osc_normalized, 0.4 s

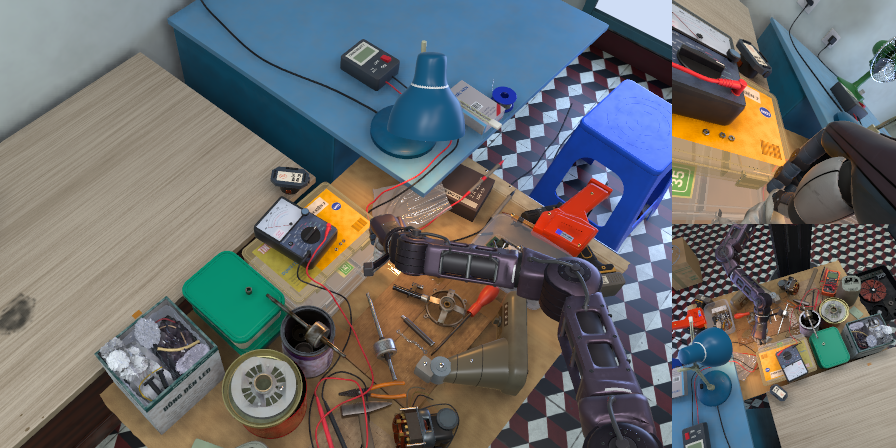R 606 -375 105, 14 -10 -98, 83 -53 17, 0, tips 11 38 103, 17 45 106, 3 46 104, -10 40 102, -24 42 92. Camera 246 240 1244, 33 -44 -84, -76 -65 4

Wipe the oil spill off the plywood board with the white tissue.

[0.020, 0.183, -0.047, 0.000, 0.000, 0.000, 0.99, 0.000, 0.000, 0.000, 0.000, 0.000, 0.000, 0.000, 0.000, 0.000, 0.000, 0.000, 0.000, 0.000, 0.000, 0.000]
